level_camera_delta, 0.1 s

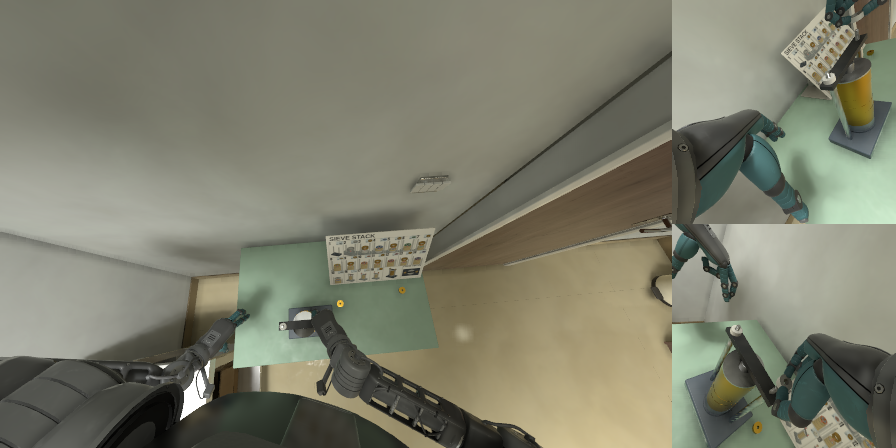R -39 777 -36, -1 100 7, -56 -6 83, 7, tips 18 31 106, 18 62 108, 7 45 63, -10 42 56. L -333 824 -64, 0 100 0, -40 0 -91, 96, tips 15 12 123, 24 -104 125, 6 -106 126, -10 -40 66. Base. Head 14 69. Camera 1847, 0 93 36, 100 0 0

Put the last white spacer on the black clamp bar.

R500513500503500499493t500503499i501494498m500500500r500500500 L500500500t500500500i500497499m500500500r500500500 B500500500
